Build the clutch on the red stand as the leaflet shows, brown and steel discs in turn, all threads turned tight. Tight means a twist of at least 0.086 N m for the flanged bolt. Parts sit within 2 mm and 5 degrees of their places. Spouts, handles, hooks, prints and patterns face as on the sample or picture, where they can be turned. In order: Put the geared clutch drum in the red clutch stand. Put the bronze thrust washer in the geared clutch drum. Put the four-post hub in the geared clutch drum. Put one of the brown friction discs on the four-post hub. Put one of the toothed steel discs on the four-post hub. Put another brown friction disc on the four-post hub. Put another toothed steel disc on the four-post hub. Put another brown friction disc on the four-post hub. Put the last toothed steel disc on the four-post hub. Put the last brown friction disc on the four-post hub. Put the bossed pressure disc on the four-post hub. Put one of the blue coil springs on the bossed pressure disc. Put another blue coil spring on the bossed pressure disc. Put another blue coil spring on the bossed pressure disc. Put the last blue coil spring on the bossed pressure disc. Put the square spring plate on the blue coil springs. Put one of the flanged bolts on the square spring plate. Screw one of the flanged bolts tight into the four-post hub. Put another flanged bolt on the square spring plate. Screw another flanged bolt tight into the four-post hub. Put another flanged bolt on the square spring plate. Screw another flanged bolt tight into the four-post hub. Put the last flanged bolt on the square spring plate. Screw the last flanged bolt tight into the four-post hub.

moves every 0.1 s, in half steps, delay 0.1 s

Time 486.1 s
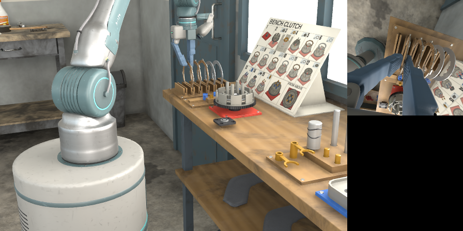C519 R511589658501600499595500531008e468493579

R499498498500500500492
hold
hold
hold
hold
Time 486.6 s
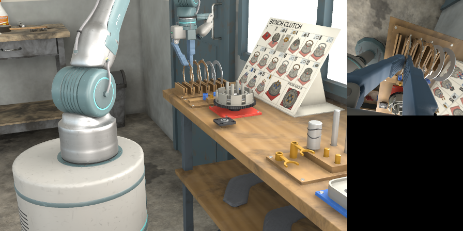C519 R511589658501600499595500531002e468493580

R501496497500500500500
hold
hold
hold
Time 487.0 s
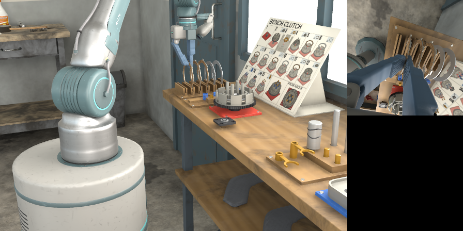C519 R511589658500600499595500531002e469493580

R498474496
R500454496
R506448488500496500500
R511460477500490500500
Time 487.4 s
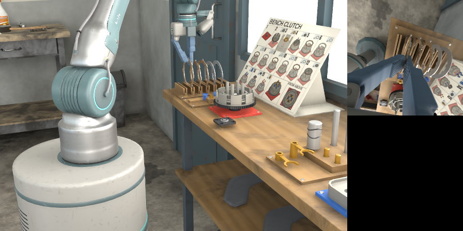C519 R511584658500600499595500532002e468492578

R525472455500474500500
R534478433502458499500
R547482413505440493500
R554484405513426485500
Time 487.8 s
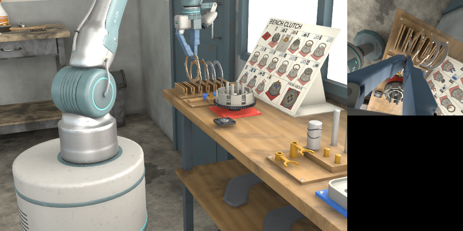C519 R517579648501600500585499552002e468486568

R553486411525420477500
R550490423533422476500
R540492436536434478500
R532494447537442485500
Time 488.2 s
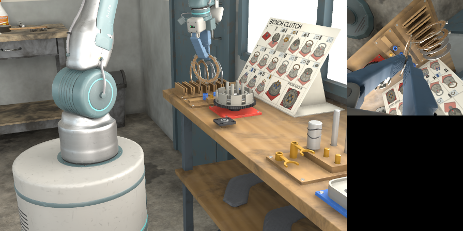C519 R528577631511597522545475586002e462477548

R528496451537448489500
R527496454536452492500
R525496455537456493500
R524496453541454498500
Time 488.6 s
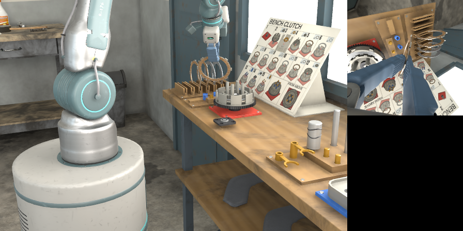C519 R534576621505586550511450586002e462476540

R526496448547452502500
R529496444549456505500
R531496441550462507500
R532498433549470510500
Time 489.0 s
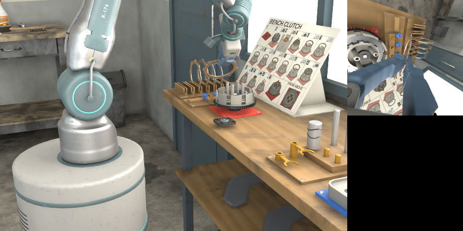C519 R540576610485565574488424564002e478480536

R535502430548480512500
R533506431542490513500
R531512439532496511500
R520518457520498506500
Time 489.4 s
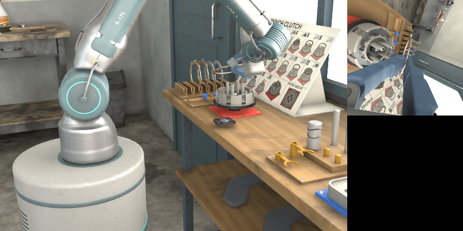C519 R547577596472537588489407535002e497490530

R509520478511498504500
R501514493
R499504498500500500500
hold
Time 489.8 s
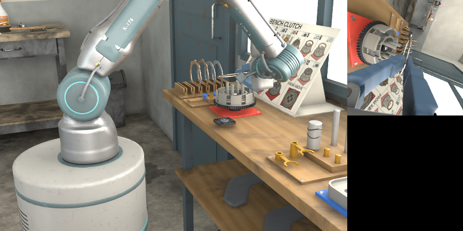C519 R550580591470530591491404528002e503494529

hold
hold
hold
R496498502
R495500504
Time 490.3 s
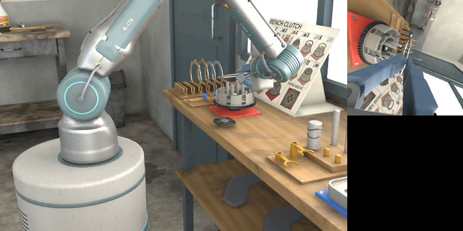C519 R550580591470530591491405528002e502493529

hold
hold
R496496502
hold
R496502502499500498500
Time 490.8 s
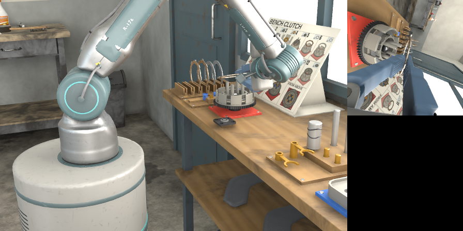C519 R550580591470530591491405528002e502493529

R496516502494500496500
R495528503492500497500
R495528504494500496500
R497526504
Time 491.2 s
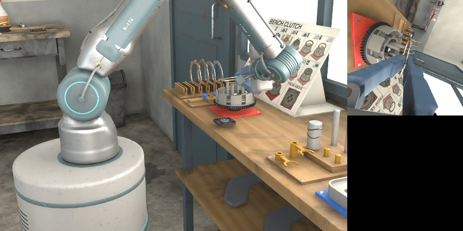C519 R549585592471534590489406532002e503494529

R496520502
R497518499
R497514499
R498510501
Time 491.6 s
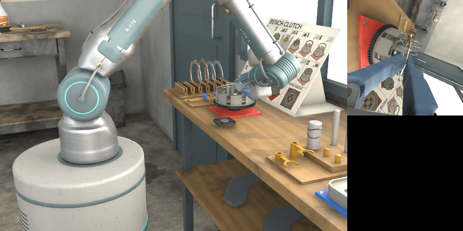C519 R549589592471534589488406532002e505496530

R496504502
hold
hold
hold
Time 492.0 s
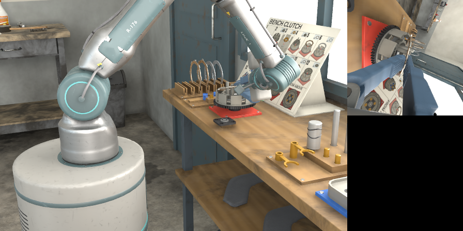C519 R549590592471534589488406532002e506496530

R498498501500500500510
hold
R499498494
R504496480
R509498469
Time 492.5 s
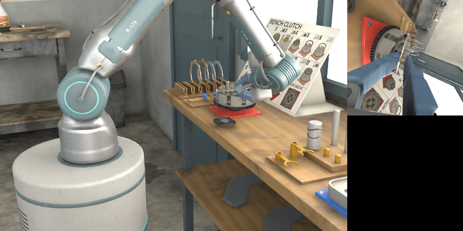C519 R550590591471534589488406532015e506496529

R515496457500500500494
R512490461
R505476482497496499500
R495464509494492496500
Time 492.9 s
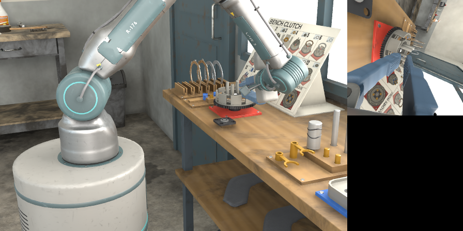C519 R552588584471535589488406532007e506496526

R489462536488484494500
R484464559482476491500
R478472575477466489500
R476476580474460483500
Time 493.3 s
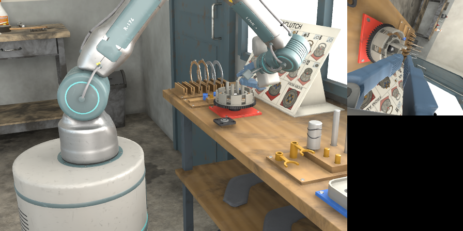C519 R550581594459547578477411540007e502493534

R478482579473458480500
R479486577474456477500
R479490577475454476500
R480492574478452473500
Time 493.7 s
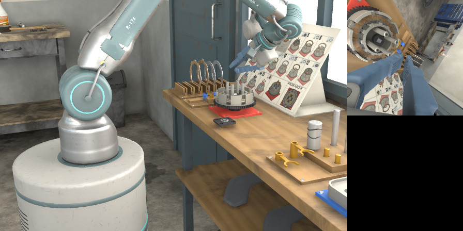C519 R546579610446567552450426545007e500495547

R482494573479452470500
R482496573482452467500
R483498577485450465500
R484498578487448464500
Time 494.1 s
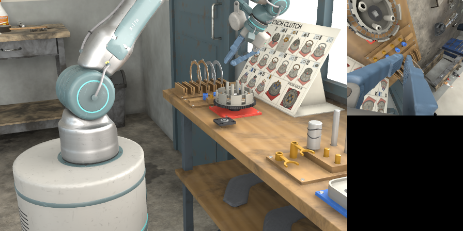C519 R543578626451584522422446531007e497498562

R486498582490448460500
R485500589494448456500
R486500600499446456500
R485502607502446457500
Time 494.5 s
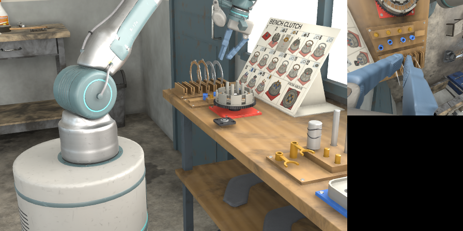C519 R540579645474596502404474499007e491503577

R485504607505452460500
R486506595507462468500
R491506573508474479500
R496508546506484488500
